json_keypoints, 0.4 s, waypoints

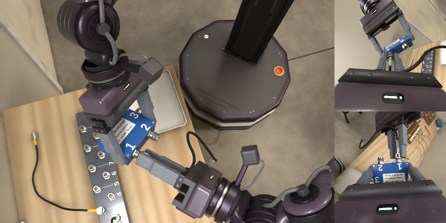R 639 -76 330, 39 49 -78, 91 -4 42, 89. L 663 -38 338, -1 -100 -9, -45 8 -89, 19. Camera 725 31 895, -26 -14 -96, -48 88 0
{"right": {"points": [592.4, -135.2, 423.5, 589.2, -74.0, 306.7, 688.3, -78.5, 352.8]}, "left": {"points": [663.6, 81.5, 348.8, 654.0, -36.4, 320.8, 671.3, -39.7, 355.2]}}

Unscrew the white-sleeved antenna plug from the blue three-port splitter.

{"right": {"points": [591.7, -135.1, 423.8, 596.7, -74.0, 311.2, 678.3, -77.4, 349.0]}, "left": {"points": [664.2, 80.4, 347.9, 656.5, -38.5, 330.9, 672.1, -39.7, 344.0]}}
